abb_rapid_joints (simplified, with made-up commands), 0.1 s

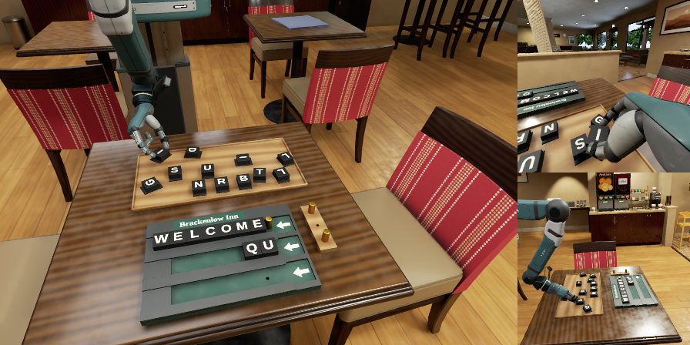R joints 11 85 132 -91 55, 409 -34 832, 54 39 -75, 61 -79 3, 21, tips 15 21 124, 15 70 125, 7 43 65. Torso joints 805. Camera 1182 -1 1328, -74 25 -62, 32 95 1
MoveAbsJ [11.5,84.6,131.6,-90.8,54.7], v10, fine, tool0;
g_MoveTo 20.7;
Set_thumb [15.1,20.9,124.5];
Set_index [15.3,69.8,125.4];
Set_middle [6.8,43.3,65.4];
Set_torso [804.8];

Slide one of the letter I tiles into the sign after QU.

MoveAbsJ [4.3,78.4,127.0,-79.9,51.9], v500, fine, tool0;
g_MoveTo 6.1;
Set_thumb [15.4,27.7,123.5];
Set_index [16.1,63.4,124.3];
Set_middle [6.8,44.3,64.8];
